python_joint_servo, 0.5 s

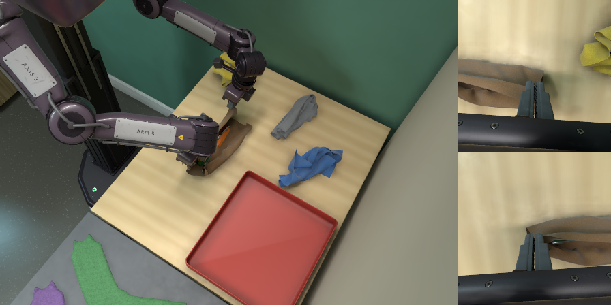R joints 42 13 -63 56 -82 -37 122, 418 -76 883, -21 1 -98, 0 100 1, 2. L joints 7 -9 8 78 -46 -99 40, 422 148 902, -22 -7 -97, -1 100 -7, 2. Torso joints 947. Base. Camera 799 -510 1957, -24 42 -88, 85 53 2
right.servo_j([0.735, 0.223, -1.106, 0.980, -1.426, -0.654, 2.130])
right.gripper.move(0.002)
left.servo_j([0.119, -0.149, 0.142, 1.361, -0.799, -1.731, 0.700])
left.gripper.move(0.002)
torso.move(0.947)
base.move(0.000, 0.000, 0.000)

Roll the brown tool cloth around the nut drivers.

right.servo_j([0.804, 0.120, -1.114, 0.729, -1.420, -0.599, 2.017])
right.gripper.move(0.000)
left.servo_j([0.235, -0.133, 0.147, 1.185, -0.753, -1.740, 0.677])
left.gripper.move(0.000)
